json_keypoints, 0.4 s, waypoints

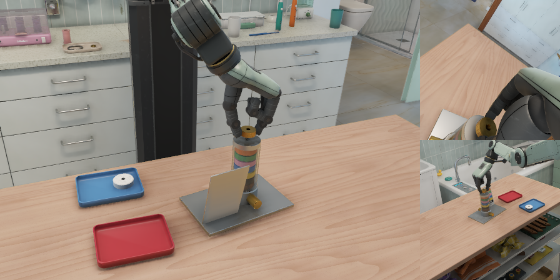R 755 17 1033, 0 0 -100, -2 100 0, 15, tips 19 32 148, 20 77 150, 8 54 76, -14 52 67. Camera 1489 -292 1438, -84 26 -48, 28 96 3
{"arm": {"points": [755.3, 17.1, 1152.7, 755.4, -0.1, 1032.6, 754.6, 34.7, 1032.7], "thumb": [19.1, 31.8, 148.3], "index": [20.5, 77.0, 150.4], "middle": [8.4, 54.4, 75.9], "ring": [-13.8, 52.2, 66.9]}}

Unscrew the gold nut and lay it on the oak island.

{"arm": {"points": [757.8, 22.1, 1172.3, 757.1, 12.2, 1052.3, 757.8, 32.4, 1052.3], "thumb": [20.2, 46.0, 145.2], "index": [22.5, 62.4, 146.3], "middle": [8.3, 54.1, 76.2], "ring": [-13.7, 52.3, 66.8]}}
